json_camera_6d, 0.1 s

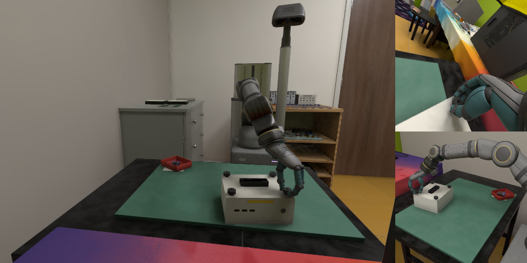R 223 143 522, 1 98 21, 44 18 -88, 15, tips 13 24 104, 20 52 106, 5 53 105. Base. Camera 1010, 0 -98 -21
{"arm": {"position": [0.223, 0.143, 0.522], "rotation": [0.900, -0.098, 0.424, 0.435, 0.184, -0.881], "gripper": 0.015, "thumb": [0.013, 0.024, 0.104], "index": [0.020, 0.052, 0.106], "middle": [0.005, 0.053, 0.105]}, "base": [0.000, 0.000, 0.000]}

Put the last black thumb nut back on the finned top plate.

{"arm": {"position": [0.222, 0.143, 0.523], "rotation": [0.966, -0.062, 0.249, 0.257, 0.198, -0.946], "gripper": 0.017, "thumb": [0.013, 0.023, 0.104], "index": [0.020, 0.052, 0.106], "middle": [0.005, 0.053, 0.105]}, "base": [0.000, 0.000, 0.000]}
